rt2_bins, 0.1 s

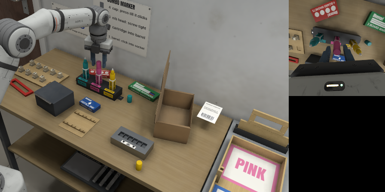R 646 -202 143, 0 0 -100, 4 -100 0, 38. Base. Camera -329 -614 819, 77 15 -63, 26 -96 9

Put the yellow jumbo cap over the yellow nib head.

0 127 128 133 128 128 128 166 128 128 128
